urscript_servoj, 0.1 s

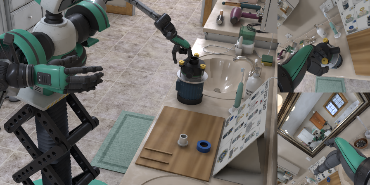R joints 20 51 40 117 -80 68 -112, 426 -334 585, 31 95 -4, 95 -31 6, 96, tips 15 -12 123, 21 106 124, 4 106 125, -13 107 122, -28 104 102. L joints 59 117 -68 125 64 -52 62, 356 515 226, -2 -1 -100, -81 -59 2, 31, tips 15 -24 124, 24 -70 125, 6 -70 125, -10 -40 66, -21 -40 59. Torso joints 286. Base. Camera 1015 -1106 1077, -41 75 -51, 87 50 4
servoj([0.3530, 0.8857, 0.6909, 2.0417, -1.4049, 1.1791, -1.9490]) # right
rq_move(0) # right
set_thumb([0.015, -0.012, 0.123]) # right
set_index([0.021, 0.106, 0.124]) # right
set_middle([0.004, 0.106, 0.125]) # right
set_ring([-0.013, 0.107, 0.122]) # right
set_little([-0.028, 0.104, 0.102]) # right
servoj([1.0309, 2.0372, -1.1892, 2.1822, 1.1125, -0.8991, 1.0843]) # left
rq_move(172) # left
set_thumb([0.015, -0.024, 0.124]) # left
set_index([0.024, -0.070, 0.125]) # left
set_middle([0.006, -0.070, 0.125]) # left
set_ring([-0.010, -0.040, 0.066]) # left
set_little([-0.021, -0.040, 0.059]) # left
set_torso([0.286])
set_base([0.000, 0.000, 0.0000])

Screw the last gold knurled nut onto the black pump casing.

servoj([0.3540, 0.8867, 0.6885, 2.0403, -1.4050, 1.1780, -1.9494]) # right
servoj([1.0037, 1.8709, -1.0962, 2.1812, 0.9772, -1.3505, 1.6260]) # left
set_middle([0.007, -0.070, 0.125]) # left
set_little([-0.021, -0.039, 0.060]) # left
set_base([0.000, 0.000, 0.0001])
